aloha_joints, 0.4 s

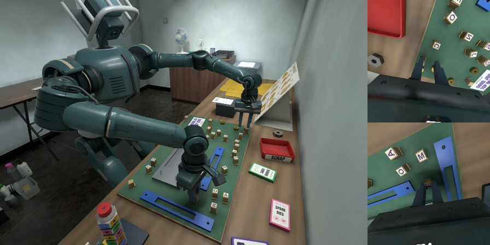R joints 101 34 -121 75 -74 68 42, 556 -242 41, 1 0 -100, -12 -99 0, 16. L joints 93 18 -108 46 -75 80 -54, 624 194 71, 0 -1 -100, -99 -17 0, 26. Torso joints 339. Base. Camera 697 -571 511, -40 77 -51, 89 45 -2
[1.630, 0.318, -1.884, 0.804, -1.317, 1.400, -0.948, 0.24, 1.755, 0.596, -2.111, 1.303, -1.293, 1.193, 0.738, 0.14, 0.339, 0.000, 0.000, 0.000]

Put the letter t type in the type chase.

[1.631, 0.320, -1.885, 0.808, -1.318, 1.398, -0.946, 0.24, 1.771, 0.595, -2.103, 1.329, -1.296, 1.207, 0.703, 0.00, 0.339, 0.000, 0.000, 0.000]
